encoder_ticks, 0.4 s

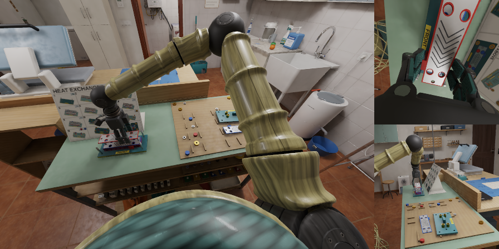R joints 117 12 65 106 -69 -67 4, 620 136 97, 0 -1 -100, 98 -18 0, 64. Torso joints 607. Base. Head -19 46. Camera 127 -27 597, 66 -23 -71, -33 -94 0
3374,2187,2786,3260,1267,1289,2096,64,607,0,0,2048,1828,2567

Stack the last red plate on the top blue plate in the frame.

3354,2185,2775,3262,1248,1310,2108,54,606,0,0,2048,1829,2567
